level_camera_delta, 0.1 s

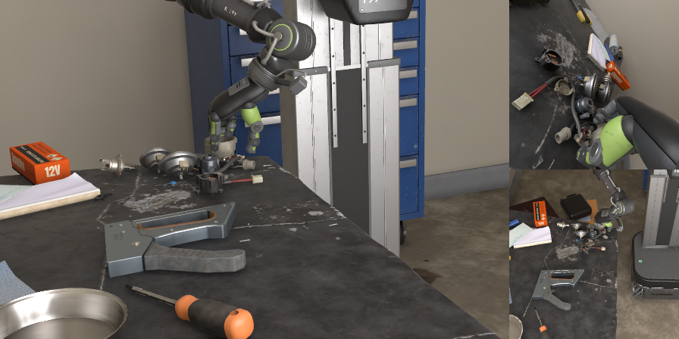R -60 396 1419, -1 98 21, -100 0 -7, 31, tips 16 18 113, 17 82 113, 6 50 71, -12 46 64, -25 44 58. Camera 429, -2 30 96, 100 5 0

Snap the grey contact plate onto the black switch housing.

R500509500500500500500t500500500i500500501m500500500r500500500l500500500
